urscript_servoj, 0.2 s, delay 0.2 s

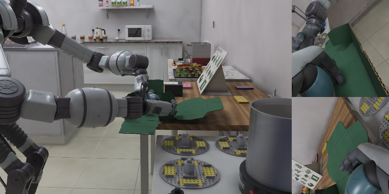R joints 71 49 -61 89 138 -21 36, 806 -108 157, 3 100 9, 87 2 -49, 87, tips 22 5 153, 30 111 155, 6 114 154. L joints 77 36 -60 99 73 -59 -41, 719 18 72, 23 -2 -97, -6 100 -3, 34, tips 16 -30 152, 29 -80 152, 6 -89 155. Torso joints 427. Base. Camera 798 -1400 492, -5 97 -25, 100 5 -1
servoj([1.2412, 0.8526, -1.0657, 1.5580, 2.4060, -0.3650, 0.6348]) # right
rq_move(68) # right
set_thumb([0.022, 0.005, 0.153]) # right
set_index([0.030, 0.111, 0.155]) # right
set_middle([0.006, 0.114, 0.154]) # right
servoj([1.3484, 0.6306, -1.0419, 1.7357, 1.2657, -1.0343, -0.7168]) # left
rq_move(182) # left
set_thumb([0.016, -0.030, 0.152]) # left
set_index([0.029, -0.080, 0.152]) # left
set_middle([0.006, -0.089, 0.155]) # left
set_torso([0.427])
set_base([0.000, 0.000, 0.0000])

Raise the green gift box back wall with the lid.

servoj([1.0983, 0.8720, -0.9305, 1.6733, 2.4179, -0.3175, 0.4375]) # right
rq_move(73) # right
set_index([0.030, 0.110, 0.155]) # right
set_middle([0.006, 0.110, 0.154]) # right
servoj([1.3296, 0.6241, -1.0459, 1.7095, 1.2802, -1.0141, -0.7479]) # left
rq_move(167) # left
set_thumb([0.021, -0.028, 0.153]) # left
set_index([0.030, -0.089, 0.155]) # left
set_middle([0.006, -0.089, 0.154]) # left
set_torso([0.426])
set_base([0.000, 0.000, -0.0005])
